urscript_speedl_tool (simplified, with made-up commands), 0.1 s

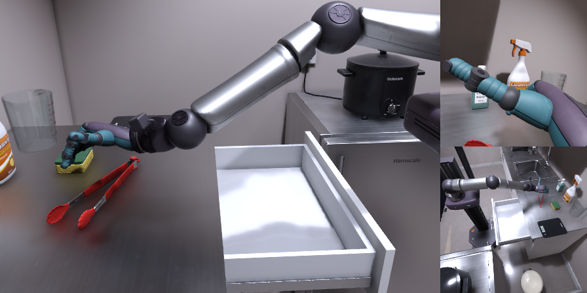R -291 329 671, -70 67 -24, -68 -52 52, 26, tips 123 19 42, 21 56 126, 4 65 126, -12 73 122, -28 89 109. Camera 414, 0 40 92, 100 1 0

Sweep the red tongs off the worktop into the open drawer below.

speedl(in_tool([-0.046, -0.063, 0.102, 0.00, 0.00, 0.00]), a=5)
rq_move(186)
set_thumb([0.000, 0.000, 0.000])
set_index([0.000, 0.000, 0.000])
set_middle([0.000, 0.000, 0.000])
set_ring([0.000, 0.000, 0.000])
set_little([0.000, 0.000, 0.000])
